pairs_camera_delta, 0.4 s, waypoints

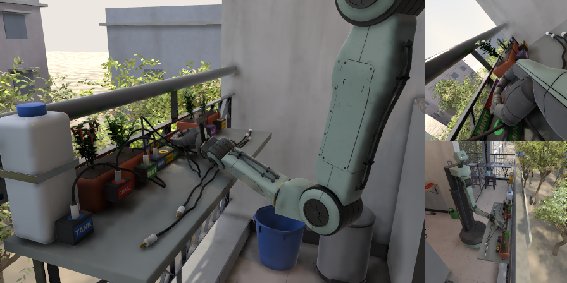R -131 -13 1151, -90 4 44, 41 -30 86, 0, tips 21 50 129, 26 61 131, 6 58 81, -14 52 67. Base. Camera 371, 0 -96 -28

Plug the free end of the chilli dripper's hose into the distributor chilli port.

position x=+1 y=+6 z=+0 rotation rx=-2.3 ry=+0.5 rz=+1.9 thumb thumb_x=+7 thumb_y=+30 thumb_z=-24 index index_x=+7 index_y=-28 index_z=-25 middle middle_x=+1 middle_y=-2 middle_z=-3 ring ring_x=+0 ring_y=+0 ring_z=+0 | base forward=+0 left=+0 turn_left=+0.0
